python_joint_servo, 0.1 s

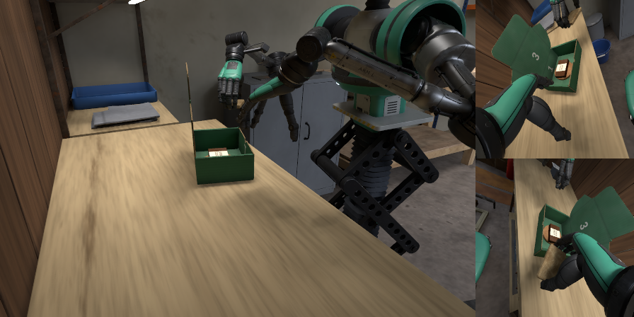R joints 48 51 -36 118 82 -77 -18, 445 -121 990, -1 1 -100, 38 92 1, 81, tips 15 -3 124, 21 92 125, 4 94 125, -13 93 122, -27 90 109. L joints 24 65 -7 122 88 -77 -20, 431 242 1008, 0 0 -100, -57 82 0, 96, tips 15 17 120, 21 -109 123, 4 -112 122, -12 -112 118, -28 -110 99. Torso joints 275. Base. Camera 642 912 1241, -18 -90 -40, -98 20 -1
right.servo_j([0.832, 0.895, -0.634, 2.055, 1.428, -1.347, -0.306])
right.gripper.move(0.081)
right.move_thumb(0.015, -0.003, 0.124)
right.move_index(0.021, 0.092, 0.125)
right.move_middle(0.004, 0.094, 0.125)
right.move_ring(-0.013, 0.093, 0.122)
right.move_little(-0.027, 0.090, 0.109)
left.servo_j([0.415, 1.143, -0.126, 2.126, 1.535, -1.348, -0.344])
left.gripper.move(0.096)
left.move_thumb(0.015, 0.017, 0.120)
left.move_index(0.021, -0.109, 0.123)
left.move_middle(0.004, -0.112, 0.122)
left.move_ring(-0.012, -0.112, 0.118)
left.move_little(-0.028, -0.110, 0.099)
torso.move(0.275)
base.move(0.000, 0.000, 0.000)

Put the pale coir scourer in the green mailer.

right.servo_j([0.925, 0.710, -0.739, 1.930, 1.370, -1.381, -0.374])
right.gripper.move(0.066)
right.move_thumb(0.015, 0.012, 0.125)
right.move_index(0.020, 0.083, 0.125)
right.move_middle(0.005, 0.091, 0.124)
right.move_ring(-0.012, 0.091, 0.122)
left.servo_j([0.410, 1.145, -0.122, 2.129, 1.537, -1.345, -0.343])
left.move_thumb(0.015, 0.018, 0.119)
left.move_index(0.021, -0.111, 0.121)
left.move_middle(0.004, -0.113, 0.122)
left.move_ring(-0.012, -0.113, 0.118)
left.move_little(-0.029, -0.110, 0.099)
